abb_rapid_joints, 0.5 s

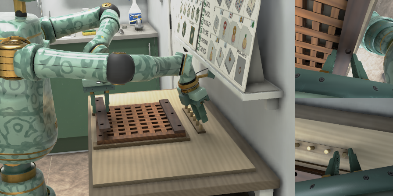R joints 94 23 -97 70 100 -73 49, 652 -121 64, 32 13 -94, 38 -93 0, 22. L joints 110 14 -110 126 114 -84 46, 315 29 80, 0 1 -100, -100 -3 0, 35. Torso joints 306. Base. Camera 300 -1679 606, 10 95 -28, 99 -12 -5
T_ROB_R: MoveAbsJ [93.8,23.0,-96.5,69.8,99.7,-73.4,48.5], vmax, fine, tool0;
T_ROB_R: g_MoveTo 21.6;
T_ROB_L: MoveAbsJ [109.9,14.3,-109.5,125.9,113.6,-83.8,45.9], vmax, fine, tool0;
T_ROB_L: g_MoveTo 35.4;
Set_torso [305.6];
Set_base [0.0,0.0,0.0];

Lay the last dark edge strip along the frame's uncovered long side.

T_ROB_L: MoveAbsJ [107.1,12.2,-110.4,124.5,110.6,-83.1,44.9], vmax, fine, tool0;
T_ROB_L: g_MoveTo 0.0;
Set_base [-0.1,0.0,0.0];
